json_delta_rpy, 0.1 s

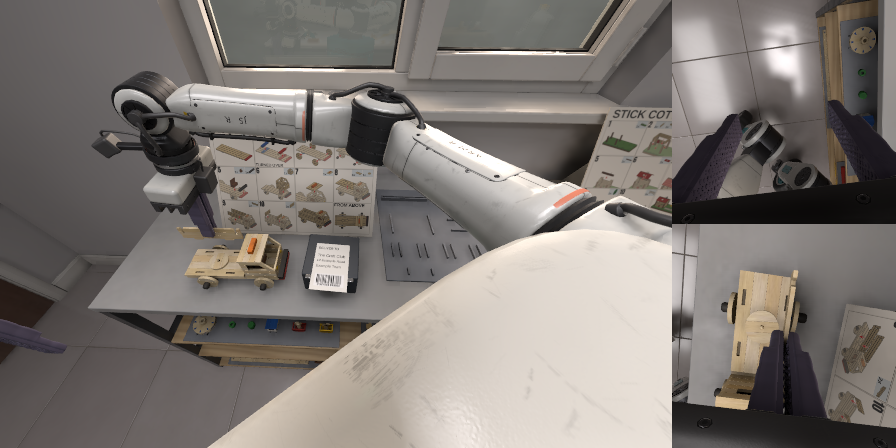R 546 17 125, 8 11 -99, 82 -57 0, 3. L 380 280 147, -1 1 -100, 82 -57 -1, 86. Base. Head -33 49. Camera 135 -43 498, 55 -36 -75, -55 -84 0

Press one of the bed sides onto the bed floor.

{"right": {"position": {"x": 0.1, "y": 0.2, "z": -11.4}, "grip": 0.00}}
